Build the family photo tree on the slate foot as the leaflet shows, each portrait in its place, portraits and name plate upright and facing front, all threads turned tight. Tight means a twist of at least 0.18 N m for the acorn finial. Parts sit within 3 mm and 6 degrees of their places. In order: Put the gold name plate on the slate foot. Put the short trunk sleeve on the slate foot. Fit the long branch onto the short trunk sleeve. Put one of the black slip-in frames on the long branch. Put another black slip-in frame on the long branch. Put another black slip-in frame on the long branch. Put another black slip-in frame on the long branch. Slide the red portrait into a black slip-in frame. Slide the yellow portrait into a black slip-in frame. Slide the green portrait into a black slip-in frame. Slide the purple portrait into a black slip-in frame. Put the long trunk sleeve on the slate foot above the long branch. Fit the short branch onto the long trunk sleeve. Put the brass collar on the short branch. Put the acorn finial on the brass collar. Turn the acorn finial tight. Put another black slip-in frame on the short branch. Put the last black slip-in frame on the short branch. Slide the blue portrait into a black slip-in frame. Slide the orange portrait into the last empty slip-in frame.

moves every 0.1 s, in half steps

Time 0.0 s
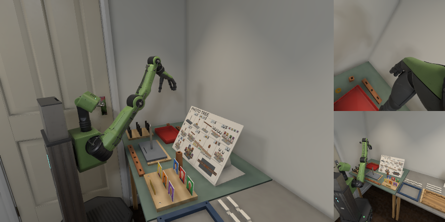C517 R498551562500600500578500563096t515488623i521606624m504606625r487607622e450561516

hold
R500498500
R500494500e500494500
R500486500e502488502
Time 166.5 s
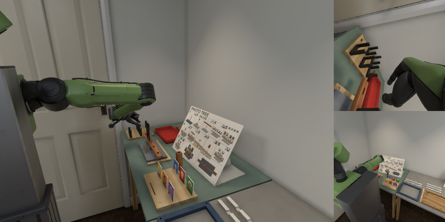C517 R451598524568567529481478596013t515527624i515567626m506543574r490540566e474536444

hold
R500498500
R500488500e500488500
R500472500e500468500
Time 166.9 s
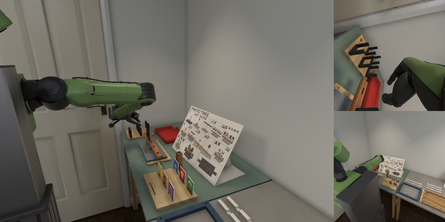C517 R451596524568568529481478596013t515527624i515567626m506543574r490540566e474535443

R500456500e500454503
R499450499e499452501
R499452499e499452501
R500464500e499460501
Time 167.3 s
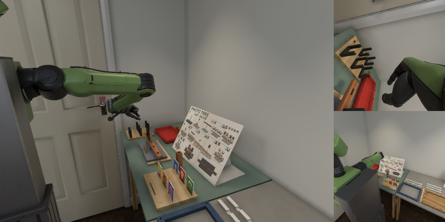C517 R451586524568568529481478596013t515527624i515567626m506543574r490540566e474525443

R500482500
R500496500
R500500500
hold
hold
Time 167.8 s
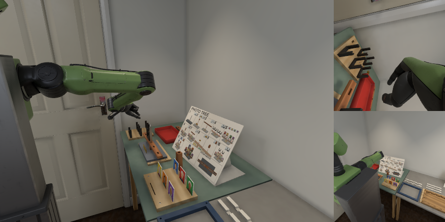C517 R451585524568567529481478596013t515527624i515567626m506543574r490540566e474523444

R512502508499502499500
R527506518497506497500
R533518527494508500500
R528530534492506500500
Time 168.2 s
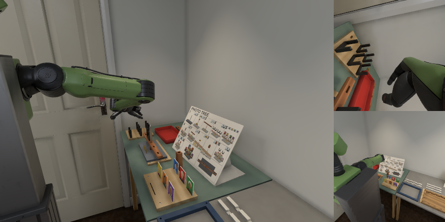C517 R455586526570567526484479597013t515527624i515567626m506543574r490540566e474535439

R512542537487502501500
R492550539486498502500
R465554542486492505500
R445554547484488506500
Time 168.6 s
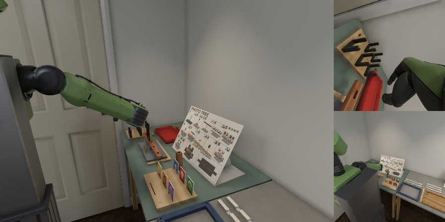C517 R454598535568571518484490598013t515527624i515567626m506543574r490540566e462561438

R427550547485484508500
R417542545488480508500
R422530539491480505500
R435520529496484504500
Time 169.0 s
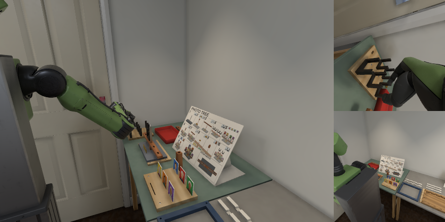C517 R438608545562576519472498596013t515527624i515567626m506543574r490540566e443575445

R451512520497488503500
R465508515497492503500
R480504507
hold
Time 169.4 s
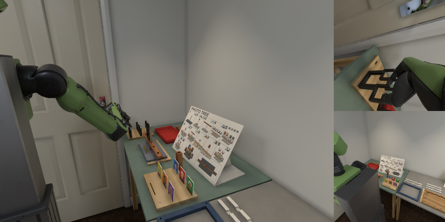C517 R430610548560577521467500594013t515527624i515567626m506543574r490540566e436578448

hold
R501500499
hold
hold
hold
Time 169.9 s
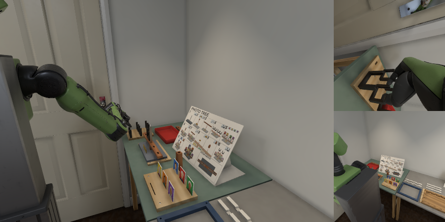C517 R430610548560577521467500594013t515527624i515567626m506543574r490540566e436578447

R500518500499498501500
R500536500498498504500
R500546500
R500542500498500504500
